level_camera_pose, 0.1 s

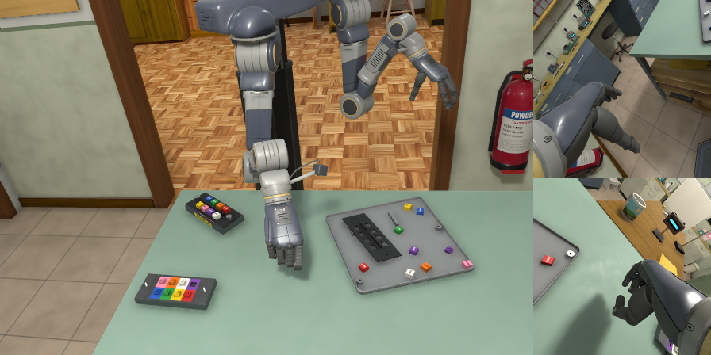R -26 710 724, -1 100 0, 13 0 -99, 10, tips 18 29 106, 17 65 108, 6 43 74, -10 40 66, -21 39 59. L 419 637 1274, 0 100 0, -73 0 69, 96, tips 15 12 123, 21 -106 124, 4 -106 125, -13 -107 122, -28 -104 102. Base. Camera 775, -7 55 83, 99 12 0
R493678431499600500513500401010t500500500i500500500m500500500r500500500l500500500 L605659569500600500427500569096t500500500i500500500m500500500r500500500l500500500 B500500500

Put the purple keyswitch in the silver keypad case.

R508678433500600500522500402010 L605659568500600500427500569096
